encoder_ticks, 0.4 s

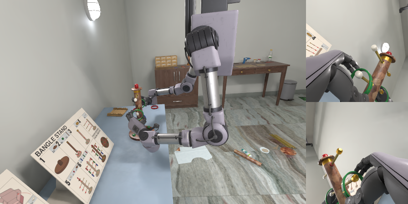R joints 15 15 64 124 -85 -37, 459 -122 951, -31 95 1, 82 26 50, 62, tips 15 6 125, 24 83 126, 5 84 125, -12 43 56, -28 41 51. L joints -16 8 98 132 -48 -55, 400 72 949, 27 -96 2, -83 -24 -50, 62, tips 16 -8 124, 24 -85 125, 5 -86 125, -12 -43 56, -28 -40 51. Torso joints 519. Base. Camera 12 904 1380, 30 -88 -36, -95 -30 -7
2214,2218,2776,3460,1078,1622,62,15,6,125,24,83,126,5,84,125,-12,43,56,-28,41,51,1866,2144,3161,3556,1506,1421,62,16,-8,124,24,-85,125,5,-86,125,-12,-43,56,-28,-40,51,519,0,0,2048

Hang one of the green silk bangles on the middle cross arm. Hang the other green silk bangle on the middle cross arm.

2199,2185,2787,3434,1092,1609,48,16,18,124,24,78,125,5,78,125,-12,43,56,-28,41,51,1886,2092,3130,3506,1493,1417,48,16,-20,123,24,-80,125,5,-79,124,-12,-42,57,-27,-40,51,519,0,0,2048
